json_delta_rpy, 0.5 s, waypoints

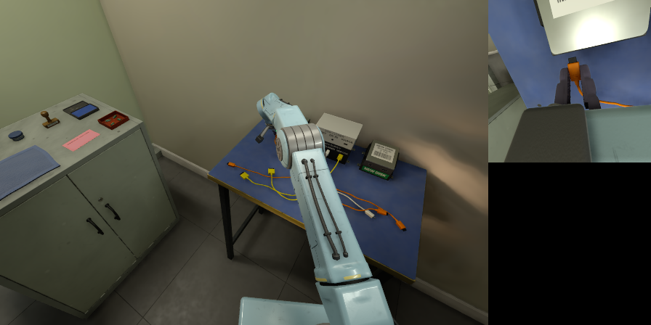R 821 120 58, 39 -21 -90, -47 -88 0, 14. Base. Camera 21 192 679, 70 6 -71, 9 -100 0

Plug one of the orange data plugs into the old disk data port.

{"arm": {"position": {"x": 8.7, "y": -7.3, "z": 0.0}, "rotation": {"roll": -0.4, "pitch": -0.6, "yaw": 0.6}, "grip": 0.00}, "base": {"forward": -0.2, "left": 0.1, "turn_left": 0.0}}
